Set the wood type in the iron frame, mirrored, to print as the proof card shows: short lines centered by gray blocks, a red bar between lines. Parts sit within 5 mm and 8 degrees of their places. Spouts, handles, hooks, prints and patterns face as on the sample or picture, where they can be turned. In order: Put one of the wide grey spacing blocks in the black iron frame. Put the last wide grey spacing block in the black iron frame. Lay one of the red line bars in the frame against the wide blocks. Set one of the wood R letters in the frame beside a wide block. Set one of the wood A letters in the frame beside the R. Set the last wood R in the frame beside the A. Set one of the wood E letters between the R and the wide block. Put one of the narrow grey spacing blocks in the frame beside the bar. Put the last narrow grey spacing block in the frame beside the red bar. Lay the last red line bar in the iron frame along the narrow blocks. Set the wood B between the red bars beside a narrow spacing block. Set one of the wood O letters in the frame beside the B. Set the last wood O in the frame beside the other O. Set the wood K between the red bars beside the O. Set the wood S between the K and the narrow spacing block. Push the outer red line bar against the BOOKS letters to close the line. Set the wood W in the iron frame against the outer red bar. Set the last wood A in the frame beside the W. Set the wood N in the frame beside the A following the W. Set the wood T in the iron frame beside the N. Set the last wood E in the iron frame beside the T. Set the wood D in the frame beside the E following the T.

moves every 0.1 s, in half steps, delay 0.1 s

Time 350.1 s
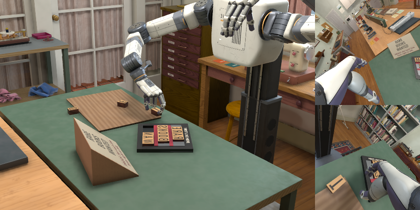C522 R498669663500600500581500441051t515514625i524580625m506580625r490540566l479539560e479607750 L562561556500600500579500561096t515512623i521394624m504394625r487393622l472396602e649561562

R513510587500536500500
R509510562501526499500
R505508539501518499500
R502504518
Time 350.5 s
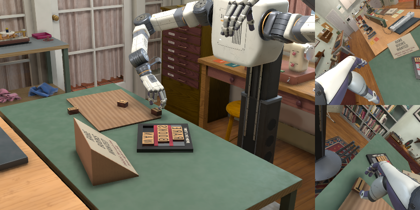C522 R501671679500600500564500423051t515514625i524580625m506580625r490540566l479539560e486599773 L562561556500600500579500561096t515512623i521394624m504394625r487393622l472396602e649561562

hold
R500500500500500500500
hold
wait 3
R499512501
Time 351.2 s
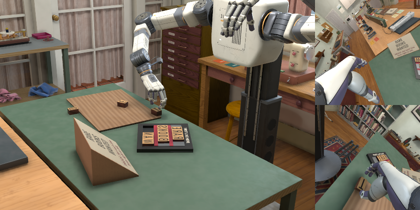C522 R501671680500600500563500422051t515514625i524580625m506580625r490540566l479539560e486599774 L562561556500600500579500561096t515512623i521394624m504394625r487393622l472396602e648561562

R497524500
R499532501
R500528500t500505500i500495500m500495500
R500520500
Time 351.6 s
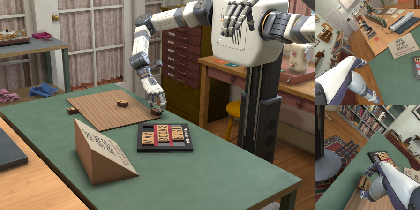C522 R500676680500600500563500422051t515514625i524580625m506580625r490540566l479539560e486600774 L562561556500600500579500561096t515512623i521394624m504394625r487393622l472396602e648561562

R500510500t500505500i500495500
R500504500499502501500t500505500i500495500m500495500
Rt500505500i500495500
R500500500500500500500t500501500i500499500m500501500
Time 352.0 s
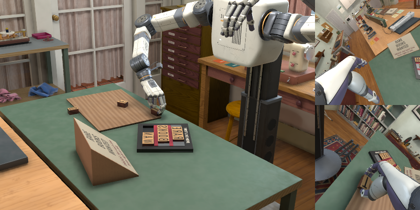C522 R501677680500600500562500422041t515518625i524574626m507574625r490540566l479539560e486601773 L562561556500600500579500561096t515512623i521394624m504394625r487393622l472396602e648561562

Rt501505499i499498500m500499500r500500499l500500499
R500490500t501507498i499497499m500498499r500500497l500500497
R500478500i499496499m500496499
R500466500i500495499r500500497
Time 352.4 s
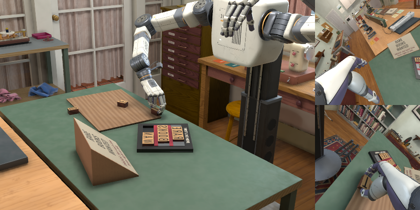C522 R501676680500600500563500422040t515519624i524574626m507575625r490540565l479539558e486601773 L562561556500600500579500561096t515512623i521394624m504394625r487393622l472396602e648561562

R500462500r500500497l501501498
R500474500r500500497l501501498
R500488500l500501498
hold
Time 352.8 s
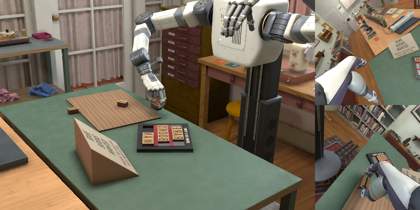C522 R501671680500600500563500422040t515519624i524574625m507574625r490540561l479540555e486599775 L562561556500600500579500561096t515512623i521394624m504394625r487393622l472396602e648561562

Rr500501498l500500498
hold
R498498496500506500500
R498494487499514499500
R497492479499526499500
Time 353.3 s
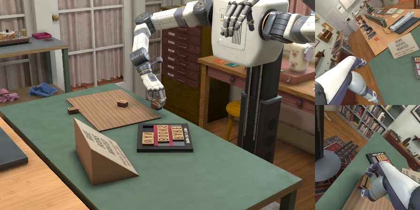C522 R500670680500600500561500421040t515519624i524574625m507574625r491541559l479540553e486599775 L562561556500600500579500561096t515512623i521394624m504394625r487393622l472396602e648561562

R495494469499538499500
R495494461497548500500
R493494454497558500500
R491496449497564500500
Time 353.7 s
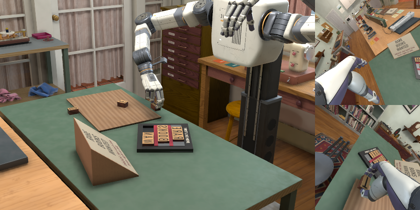C522 R500669674501600499542499409040t515519624i524574625m507574625r491541559l479540553e486599774 L562561556500600500579500561096t515512623i521394624m504394625r487393622l472396602e648561562

R493498445499566499500
R493498445497566500500
R493498445497566500500
R490498445496568502500e503558452
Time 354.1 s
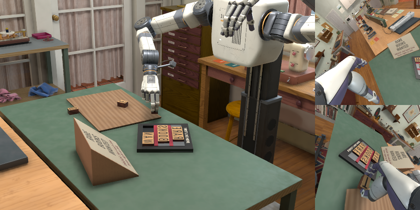C522 R498669664500600498500498400040t515519624i524574625m507574625r491541559l479540553e486605770 L562561556500600500579500561096t515512623i521394624m504394625r487393622l472396602e648561562

R491498444496568502500
R490500445497568503500
R491502447499568501500
R491502447499566501500
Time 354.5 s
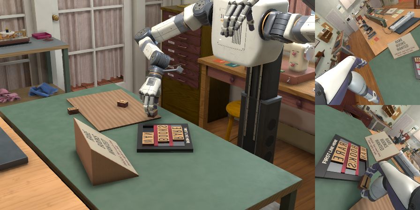C522 R496668652498600496452495413040t515519624i524574625m507574625r491541559l479540553e488621755 L562561556500600500579500561096t515512623i521394624m504394625r487393622l472396602e649561562

R493502445497566503500
R494506447500566503500
R493506445500566503500e529550389
R493506445500566503500e533538388
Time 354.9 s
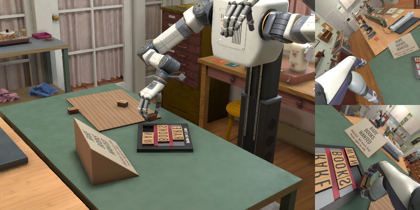C522 R494669641495600496419494442040t515519624i524574625m507574625r491541559l479540553e493634735 L562561556500600500579500561096t515512623i521394624m504394625r487393622l472396602e648561562

R493506445500566503500e539532387
R493506451500560503500e541524397
R495506458500550503500e535516413
R495504469500538503500
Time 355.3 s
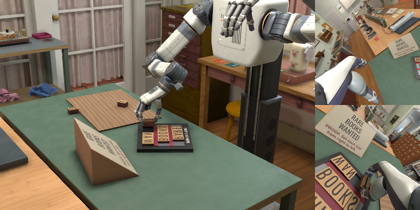C522 R493670632493600498403493477040t515519624i524574625m507574625r491541559l479540553e499638719 L562561556500600500579500561096t515512623i521394624m504394625r487393622l472396602e649561562

R497502479500526503500
R498502490501516501500
hold
R500500500
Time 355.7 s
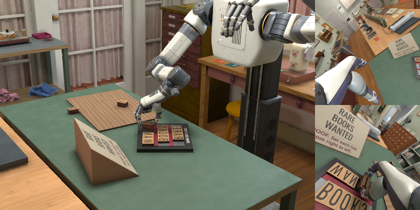C522 R492670628491600500400491497040t515519624i524574625m507574625r491541559l479540553e503639709 L562561556500600500579500561096t515512623i521394624m504394625r487393622l472396602e648561562

hold
hold
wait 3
R500512500
R501524499
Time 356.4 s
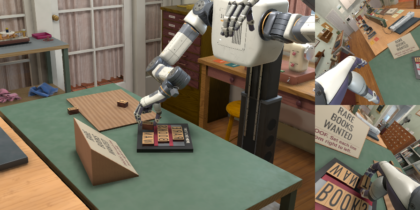C522 R492671628491600500400491498040t515519624i524574625m507574625r491541559l479540553e503639708 L562561556500600500579500561096t515512623i521394624m504394625r487393622l472396602e649561562

R501526499
R504518498
R506512500
R507508498499500499500
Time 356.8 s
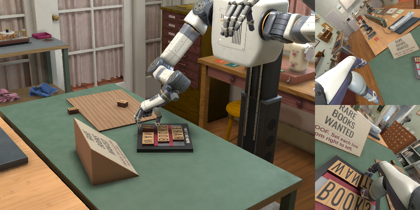C522 R493675627491600500400491498040t515519624i524574625m507574625r491541559l479540553e505640709 L562561556500600500579500561096t515512623i521394624m504394625r487393622l472396602e649561562

R503506497498500493500
R496508496499500489500
R493510496501500487500
R494508495501500490500t500505500i500497500m500498500r500501500
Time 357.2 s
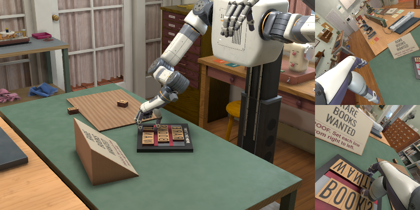C522 R493677627496600500400496498040t515519624i524574625m507574625r491541559l479540553e505641709 L562561556500600500579500561096t515512623i521394624m504394625r487393622l472396602e649561562

R496504496t500502500i500499500m500499500
R496502499500500497500t500499500i500501500m500501500r500499500
Rt501498500i500503500m500503500r500499500
hold
